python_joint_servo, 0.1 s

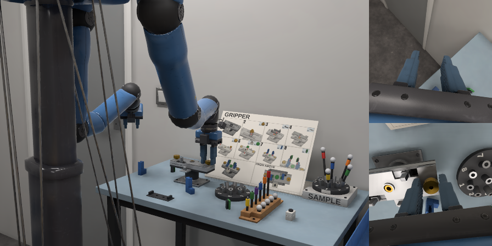R joints -31 32 62 0 -93 -166, 545 67 101, 2 0 -100, 30 -95 0, 31. L joints 16 -12 126 -27 -78 -145, 425 421 208, 40 58 -71, 82 -57 0, 39. Torso joints 817. Base. Camera -595 -1072 549, 65 73 -18, 75 -66 1
right.servo_j([-0.548, 0.552, 1.082, -0.008, -1.620, -2.898])
right.gripper.move(0.031)
left.servo_j([0.288, -0.208, 2.204, -0.471, -1.357, -2.523])
left.gripper.move(0.039)
torso.move(0.817)
base.move(0.000, 0.000, 0.000)

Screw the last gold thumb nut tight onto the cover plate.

right.servo_j([-0.550, 0.548, 1.089, -0.010, -1.623, -2.911])
right.gripper.move(0.013)
left.servo_j([0.289, -0.209, 2.205, -0.470, -1.356, -2.524])
